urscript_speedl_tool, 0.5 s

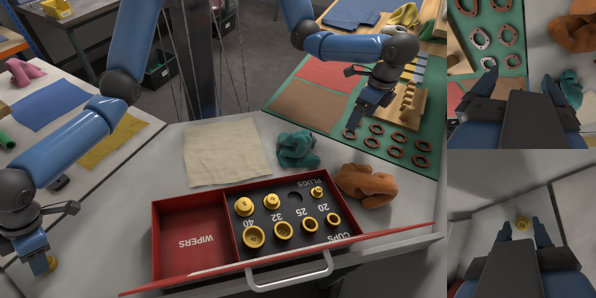R -436 569 153, -24 93 -26, -73 0 68, 46. L 417 520 546, 0 100 0, -77 0 -64, 94. Base. Camera 625, -1 77 64, 100 2 0

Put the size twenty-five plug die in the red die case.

speedl(in_tool([-0.010, 0.001, 0.024, 0.00, 0.00, 0.00]), a=5) # right
rq_move(129) # right
speedl(in_tool([0.000, 0.000, 0.000, 0.00, 0.00, 0.00]), a=5) # left
rq_move(0) # left
set_base([0.000, 0.000, 0.000])
